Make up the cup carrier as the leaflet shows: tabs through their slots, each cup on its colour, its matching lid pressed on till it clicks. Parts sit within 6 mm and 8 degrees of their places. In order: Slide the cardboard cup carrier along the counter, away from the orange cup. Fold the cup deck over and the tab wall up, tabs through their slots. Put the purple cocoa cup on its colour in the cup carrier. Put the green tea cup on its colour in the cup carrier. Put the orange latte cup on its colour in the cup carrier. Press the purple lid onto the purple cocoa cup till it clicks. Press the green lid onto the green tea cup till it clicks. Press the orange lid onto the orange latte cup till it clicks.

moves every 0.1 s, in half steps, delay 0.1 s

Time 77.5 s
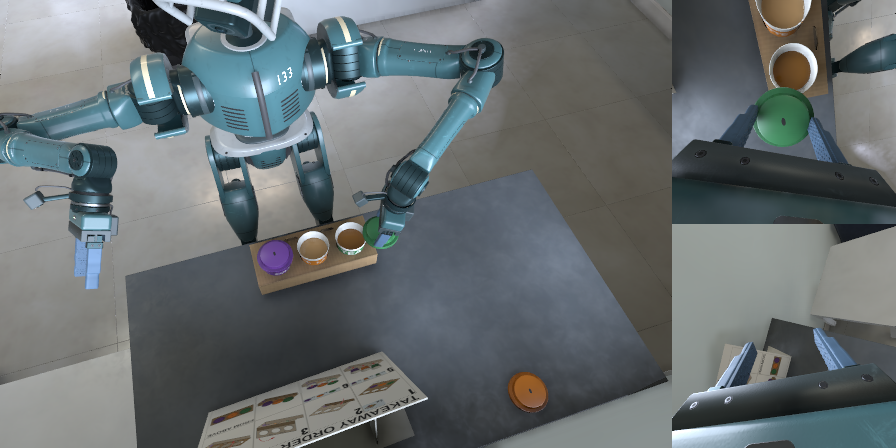C560 R383687327489557419434557549080e323677401 L520734381479598502511500599071e573660439

R500500500
hold
hold
hold
hold
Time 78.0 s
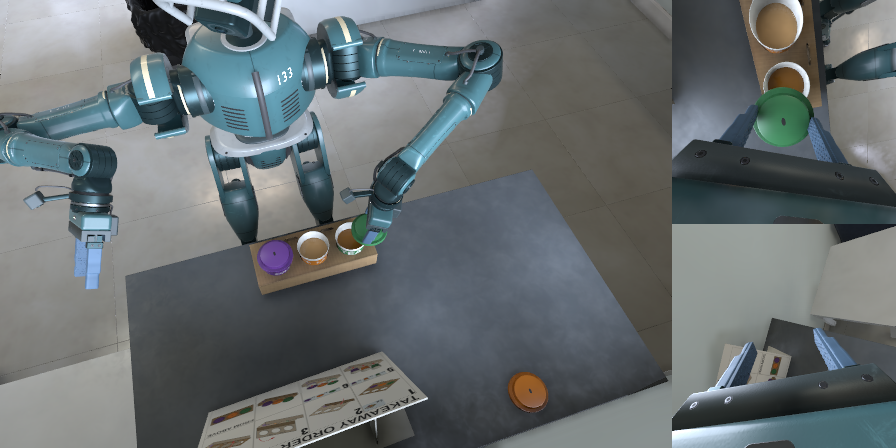C560 R383687327489557419434557549080e323677401 L515734382479598502511500599071e572660437

hold
L477506508493500496500
L454514514484500494500
L443516519481500493500e490484484
L447516518482500494500e487484481
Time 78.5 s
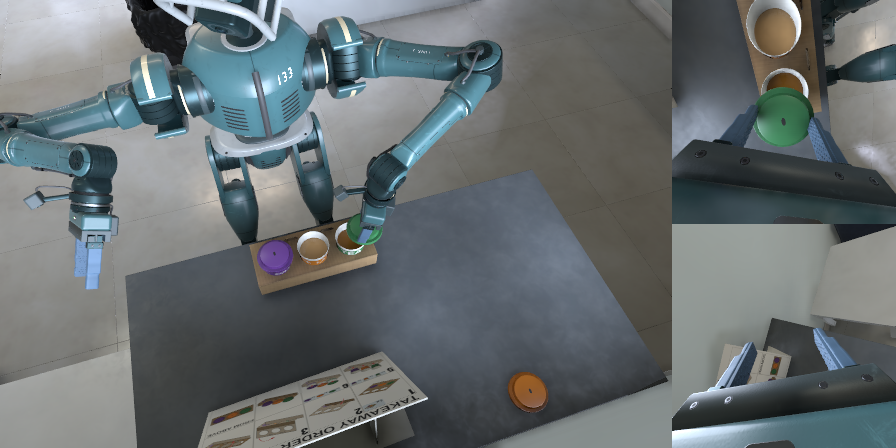C560 R383687327489557419434557549080e323677401 L511735384481598497511505599071e572659436

L466520511e491494484
L486526504e496510486
L500526500e500510492
L501524498
L504514491
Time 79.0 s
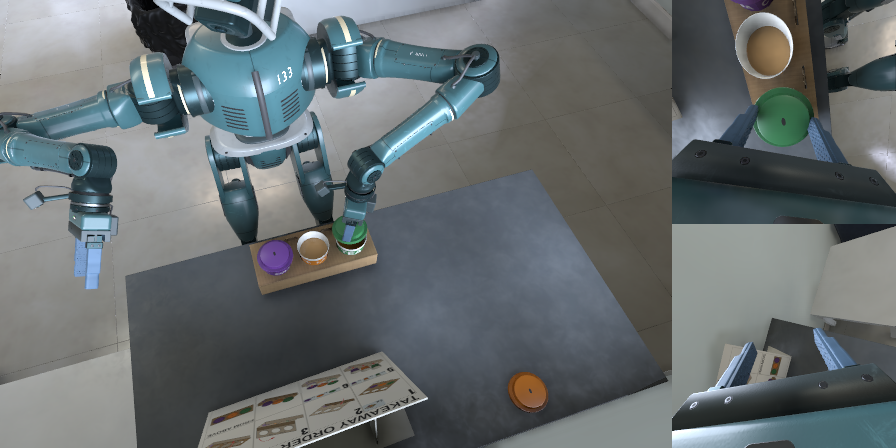C560 R383687327489557419434557549080e323676401 L503741386483598490511512599071e570659432

L504504484
L506500484
L505500486
L504502491507500502500
L502504493514500505500
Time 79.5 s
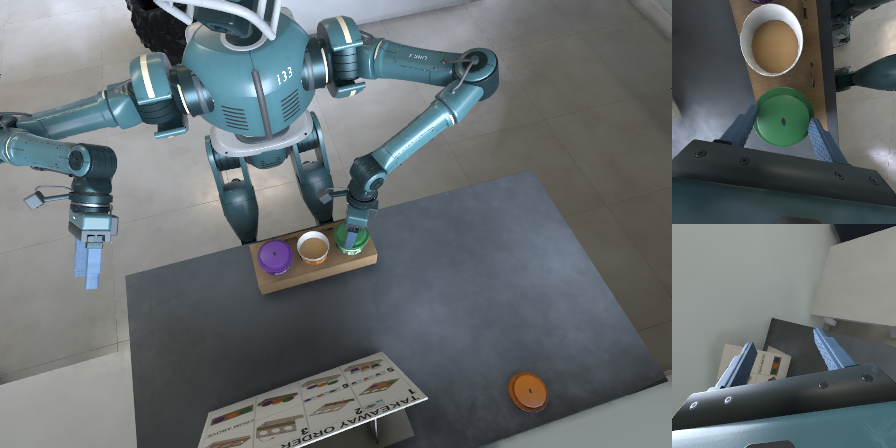C560 R383688327489557419434557549080e323676401 L504743383483598490511512599071e569660431

L501506496518500506500
L499508498516500506500
L500512500509500504500
L499518502
L499524502
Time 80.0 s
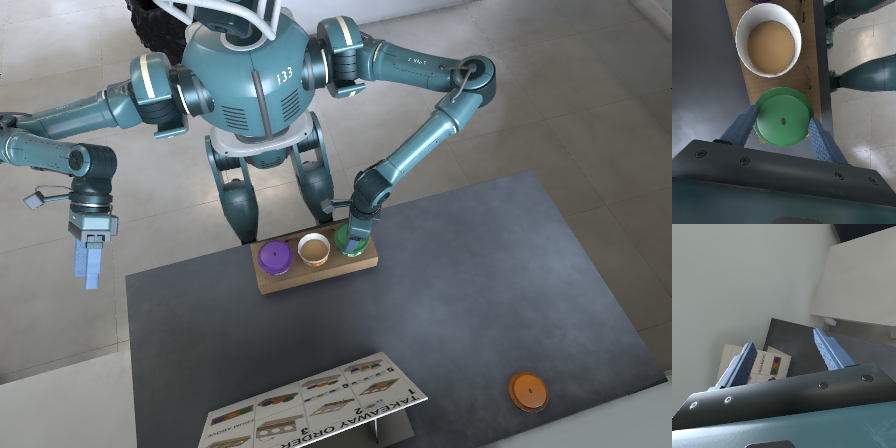C560 R383688327489557419434557549080e323676401 L505744382479598502511501599071e568662428

L499534504
L501532504502500499509
hold
hold
hold
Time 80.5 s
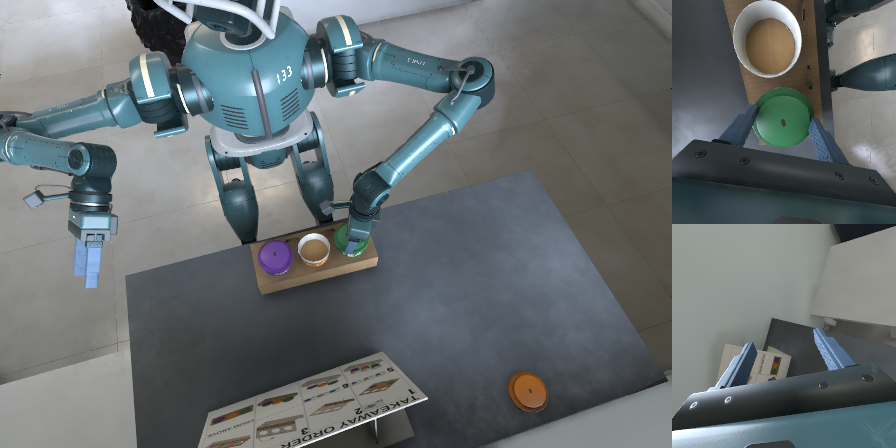C560 R383687327490557419434557548080e323676401 L505745382480598502511500599073e568663427

hold
hold
hold
hold
hold
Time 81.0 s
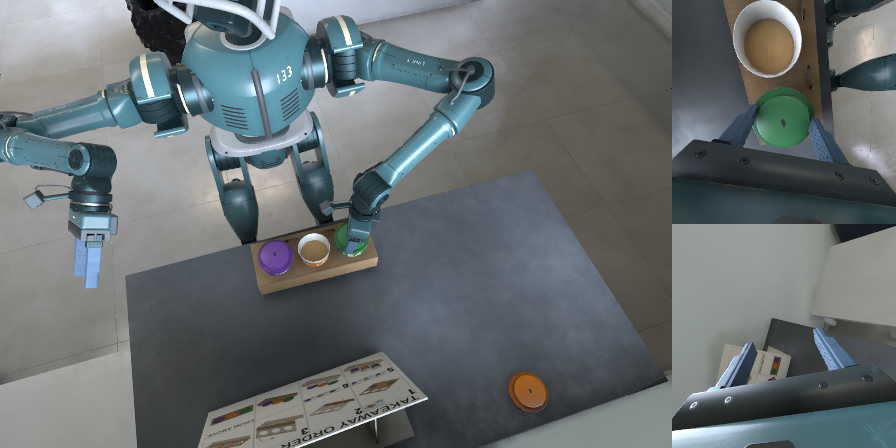C560 R383687327490557419434557549080e323676401 L505745382480598502511500599073e568663427

L499512504
L499498504501500502511e502490506
L499494504e502490506
hold
hold
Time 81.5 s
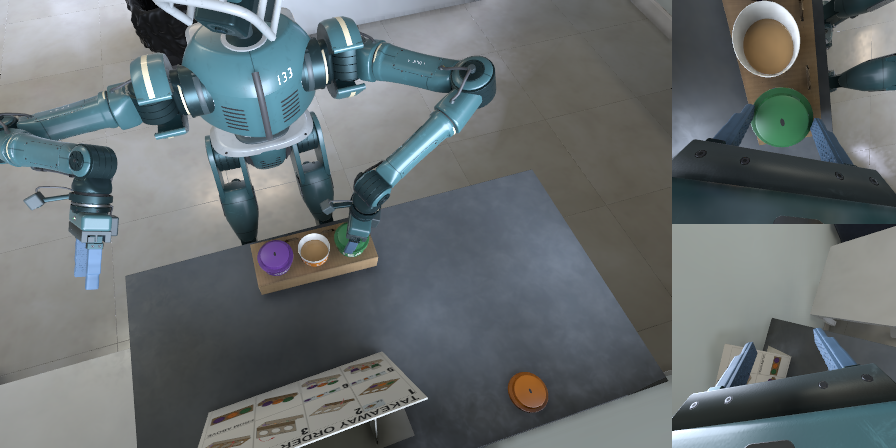C560 R383688326489557419434557549080e323677401 L505745383479598502511500599084e568662428

L502496499
L511476501
L524456504500498500500
L552460509501486502500
L578482514500472506500
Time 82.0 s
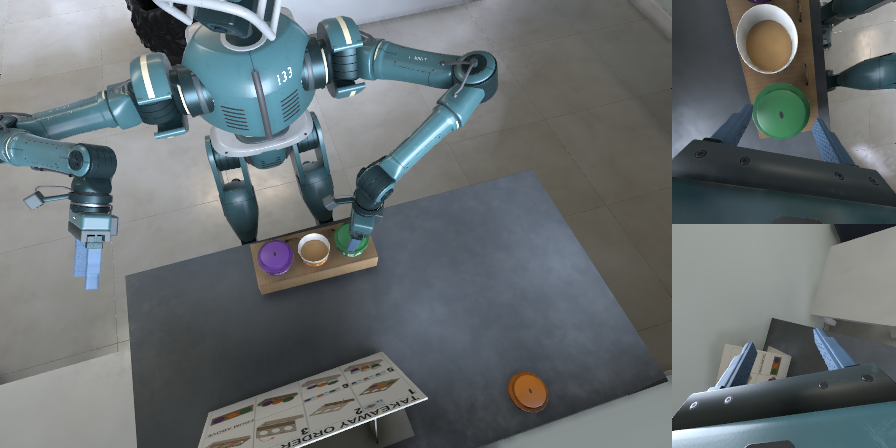C560 R383687326489557419434557549080e323676401 L507740383479598502511500599084e569660431

L592496517500462508500
L593500516500456508500
L593500514498454509500e527524592
L592502512498454507500e519528586
L590504513498456507500e513536579
